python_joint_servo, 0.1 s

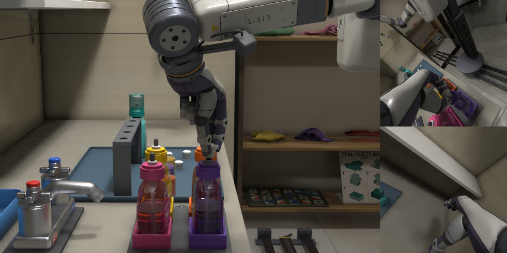R joints 83 50 -50 106 -115 100 -137, 569 -258 394, 0 0 -100, 100 0 0, 96, tips 15 -12 123, 21 106 124, 4 106 125, -13 107 122, -28 104 102. L joints 91 86 -103 69 127 -99 -121, 371 571 167, 0 -3 -100, 23 97 -3, 13, tips 19 -33 124, 24 -62 126, 6 -60 124, -10 -43 56, -22 -42 51. Torso joints 720. Base. Camera 244 1483 377, 16 -97 -19, -99 -17 0
right.servo_j([1.447, 0.880, -0.868, 1.843, -2.003, 1.743, -2.386])
right.gripper.move(0.096)
right.move_thumb(0.015, -0.012, 0.123)
right.move_index(0.021, 0.106, 0.124)
right.move_middle(0.004, 0.106, 0.125)
right.move_ring(-0.013, 0.107, 0.122)
right.move_little(-0.028, 0.104, 0.102)
left.servo_j([1.597, 1.499, -1.795, 1.209, 2.224, -1.731, -2.111])
left.gripper.move(0.013)
left.move_thumb(0.019, -0.033, 0.124)
left.move_index(0.024, -0.062, 0.126)
left.move_middle(0.006, -0.060, 0.124)
left.move_ring(-0.010, -0.043, 0.056)
left.move_little(-0.022, -0.042, 0.051)
torso.move(0.720)
base.move(0.000, 0.000, 0.000)

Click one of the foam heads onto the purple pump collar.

right.servo_j([1.447, 0.881, -0.868, 1.844, -2.002, 1.743, -2.385])
left.servo_j([1.592, 1.499, -1.796, 1.209, 2.225, -1.726, -2.114])
left.gripper.move(0.000)
left.move_thumb(0.020, -0.061, 0.112)
left.move_index(0.022, -0.046, 0.120)
left.move_middle(0.006, -0.050, 0.119)
left.move_ring(-0.011, -0.043, 0.056)
left.move_little(-0.021, -0.042, 0.051)
